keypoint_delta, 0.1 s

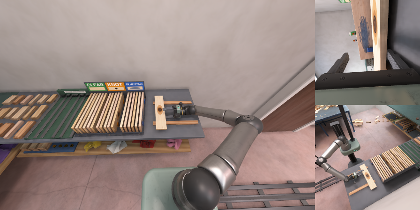R 59 678 518, -99 15 -5, 15 99 0, 96. Base. Camera 738, 0 74 67, 100 0 0

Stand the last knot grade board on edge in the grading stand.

R491501499499496501500505501 B500500500
